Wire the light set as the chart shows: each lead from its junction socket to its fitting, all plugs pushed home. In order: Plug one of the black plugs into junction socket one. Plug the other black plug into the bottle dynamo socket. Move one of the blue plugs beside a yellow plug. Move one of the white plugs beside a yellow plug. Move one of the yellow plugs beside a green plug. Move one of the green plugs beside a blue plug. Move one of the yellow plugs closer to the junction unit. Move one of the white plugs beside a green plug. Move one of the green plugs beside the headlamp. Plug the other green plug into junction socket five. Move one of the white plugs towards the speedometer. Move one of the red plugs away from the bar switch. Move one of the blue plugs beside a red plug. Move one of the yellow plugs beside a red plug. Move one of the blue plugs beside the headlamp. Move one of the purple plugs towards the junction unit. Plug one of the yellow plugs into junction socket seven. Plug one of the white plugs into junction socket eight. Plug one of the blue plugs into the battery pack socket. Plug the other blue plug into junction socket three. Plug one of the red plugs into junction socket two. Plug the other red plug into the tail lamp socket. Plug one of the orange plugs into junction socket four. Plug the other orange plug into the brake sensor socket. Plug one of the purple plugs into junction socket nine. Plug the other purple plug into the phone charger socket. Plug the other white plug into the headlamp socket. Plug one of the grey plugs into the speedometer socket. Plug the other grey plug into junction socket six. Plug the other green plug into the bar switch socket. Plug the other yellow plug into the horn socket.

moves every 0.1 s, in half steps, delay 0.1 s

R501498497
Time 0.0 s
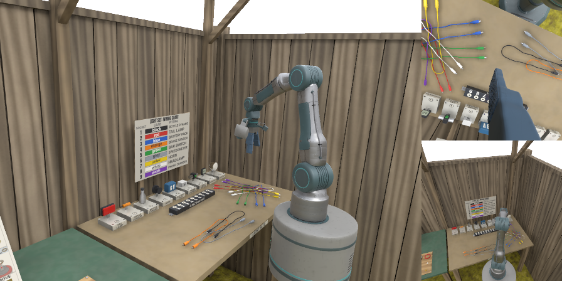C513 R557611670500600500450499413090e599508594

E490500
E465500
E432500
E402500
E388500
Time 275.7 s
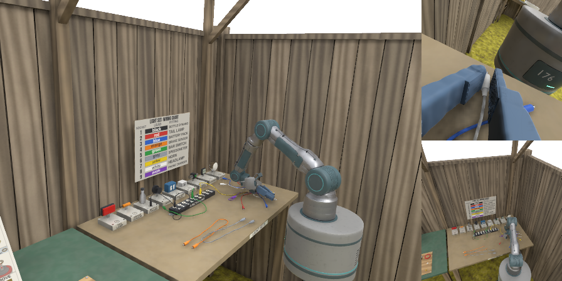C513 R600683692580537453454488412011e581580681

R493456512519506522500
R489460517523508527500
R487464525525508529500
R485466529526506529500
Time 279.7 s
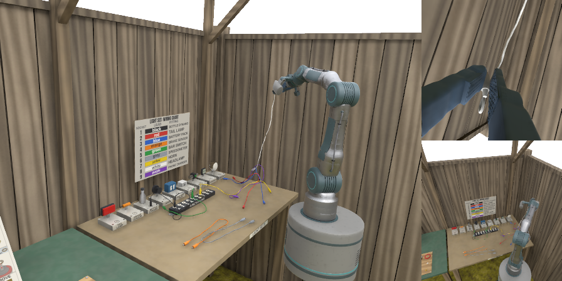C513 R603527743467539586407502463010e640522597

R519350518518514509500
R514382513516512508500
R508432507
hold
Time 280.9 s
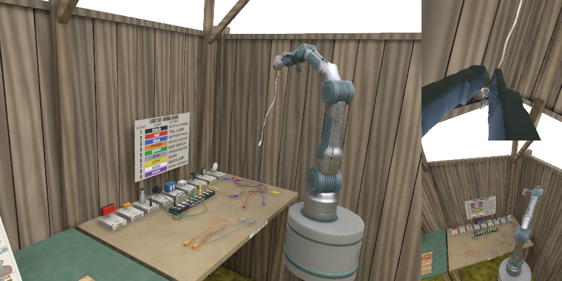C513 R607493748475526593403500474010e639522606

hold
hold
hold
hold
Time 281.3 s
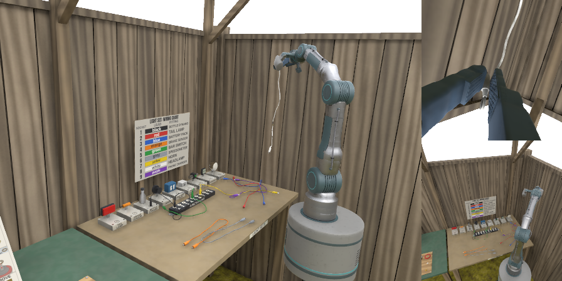C513 R607493748475526593403500474010e639522606

hold
hold
hold
hold
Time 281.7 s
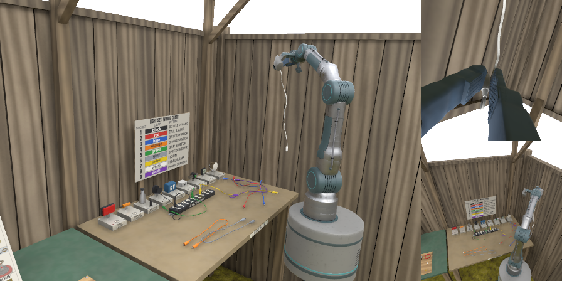C513 R607493748475526593403500474010e639522606

hold
hold
hold
hold
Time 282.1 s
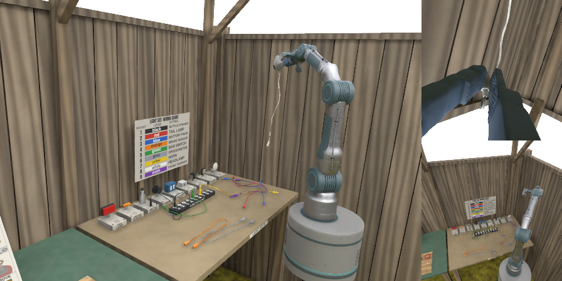C513 R607493748475526593403500474010e639522606

hold
hold
hold
hold
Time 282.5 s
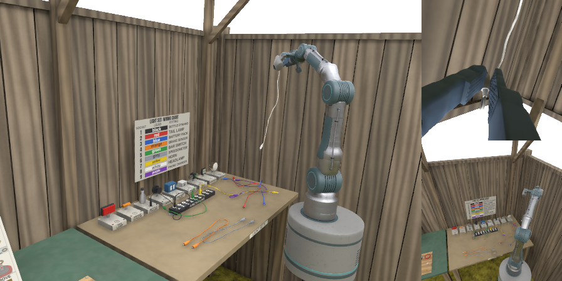C513 R607493748475526593403500474010e639522606

hold
hold
hold
hold
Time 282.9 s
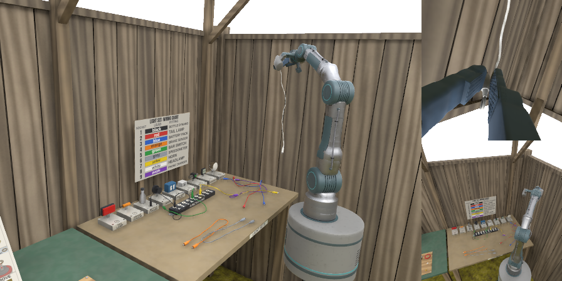C513 R607493748475526593403500474010e639522606

hold
hold
hold
hold
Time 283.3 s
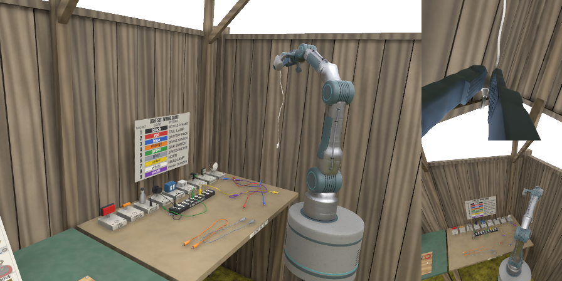C513 R607493748475526593403500474010e639522606

hold
hold
hold
hold
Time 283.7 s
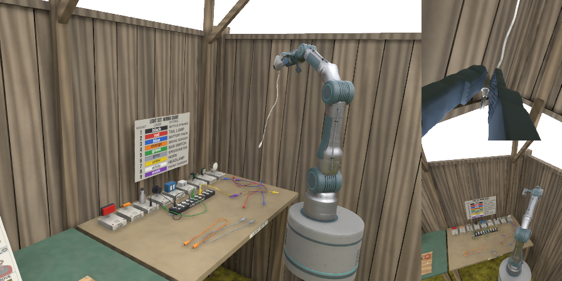C513 R607493748475526593403500474010e639522606

hold
hold
hold
hold
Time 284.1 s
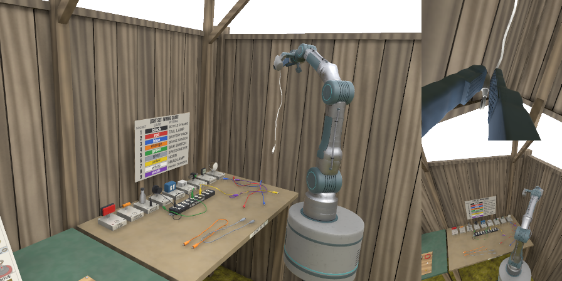C513 R607493748475526593403500474010e639522606

hold
hold
hold
hold
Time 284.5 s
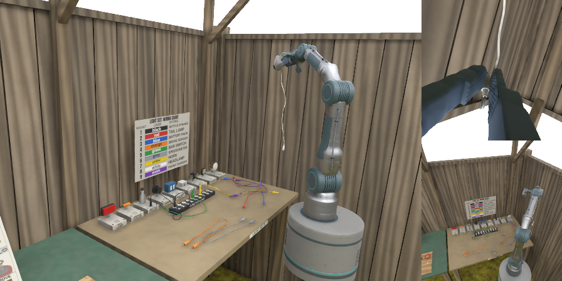C513 R607493748475526593403500474010e639522606

hold
hold
hold
hold
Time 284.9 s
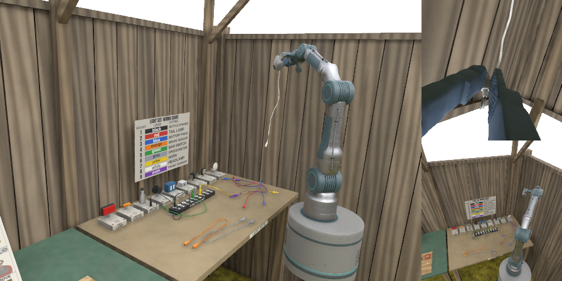C513 R607493748475526593403500474010e639522606

hold
hold
hold
hold
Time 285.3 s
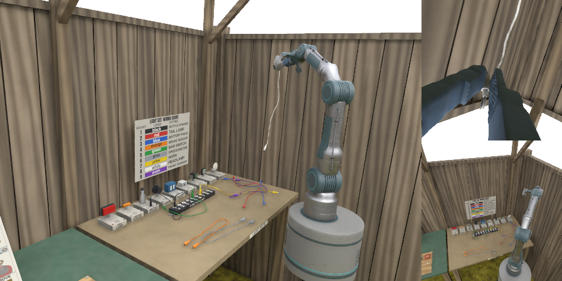C513 R607493748475526593403500474010e639522606

hold
hold
hold
hold
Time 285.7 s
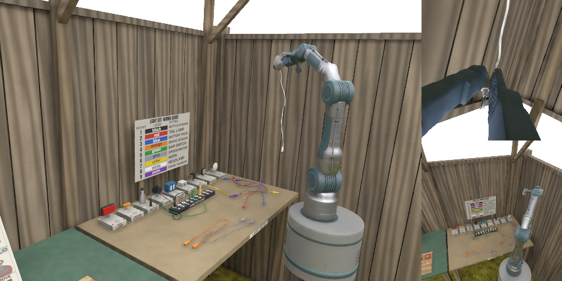C513 R607493748475526593403500474010e639522606

hold
hold
hold
hold
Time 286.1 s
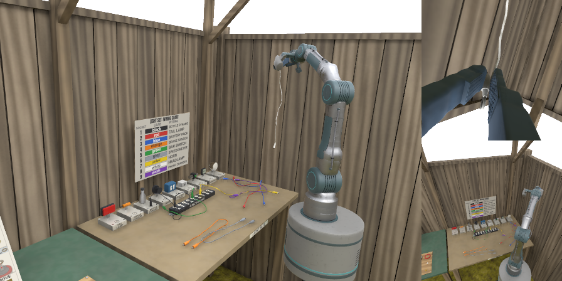C513 R607493748475526593403500474010e639522606

hold
hold
hold
hold
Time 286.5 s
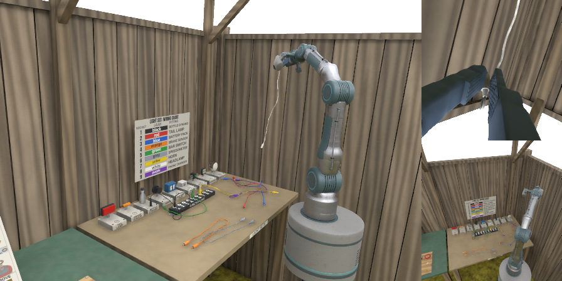C513 R607493748475526593403500474010e639522606

hold
hold
hold
hold
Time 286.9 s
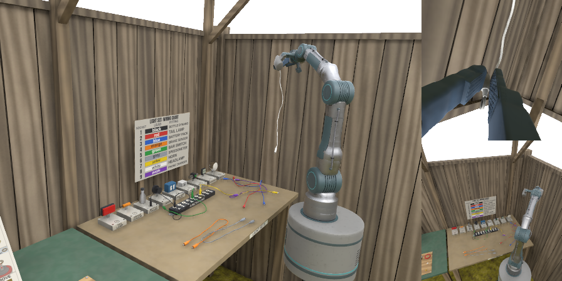C513 R607493748475526593403500474010e639522606

hold
hold
hold
hold
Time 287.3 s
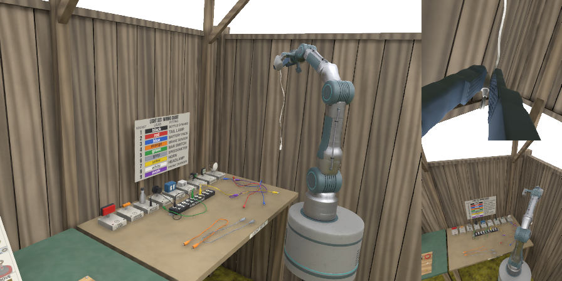C513 R607493748475526593403500474010e639522606

hold
hold
hold
hold
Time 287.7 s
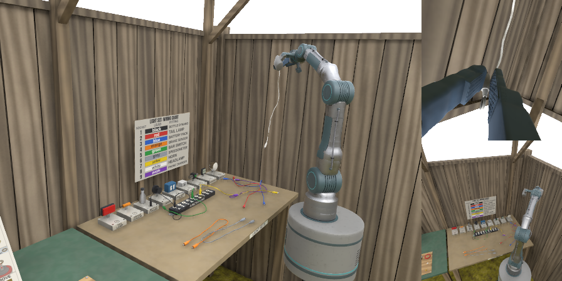C513 R607493748475526593403500474010e639522606

hold
hold
hold
hold
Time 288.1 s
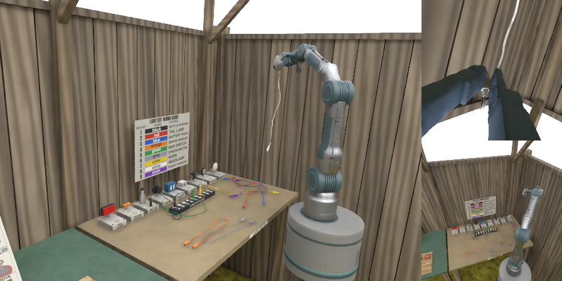C513 R607493748475526593403500474010e639522606

hold
hold
hold
hold
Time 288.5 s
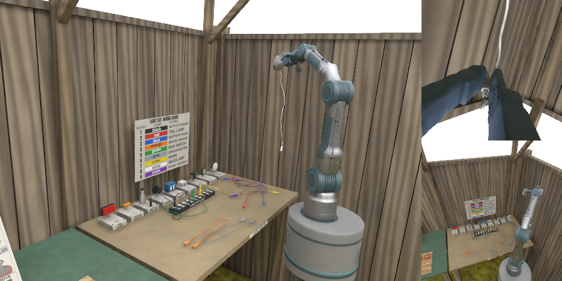C513 R607493748475526593403500474010e639522606

hold
hold
hold
hold
